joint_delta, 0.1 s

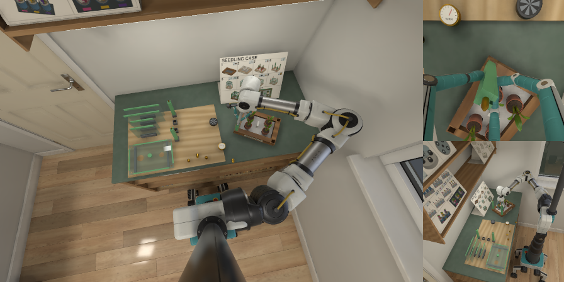R joints 110 59 -109 123 97 -82 91, 494 -255 139, -2 2 -100, 87 -49 -3, 11, tips 0 -23 198, 4 4 195, -4 4 195. Torso joints 372. Base. Camera 55 -18 1031, 35 -6 -93, -17 -99 0

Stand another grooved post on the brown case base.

R502499486502494512501489t500516495i487491493m513491493 B500500500
